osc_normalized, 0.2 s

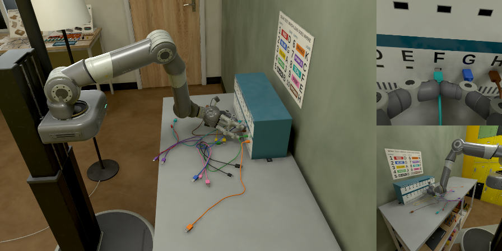R 755 225 68, 94 -3 -34, -2 -100 3, 0, tips 0 -11 158, 30 95 176, 0 9 161, -30 95 176. Base. Camera 510 -1015 893, 0 83 -55, 100 -4 -5

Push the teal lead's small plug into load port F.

[0.004, -0.004, -0.002, 0.000, 0.000, 0.000, 1.00, 0.000, 0.000, 0.000, 0.000, 0.000, 0.000, 0.000, 0.000, 0.000, 0.000, 0.000, 0.000, 0.000, 0.000, 0.000]
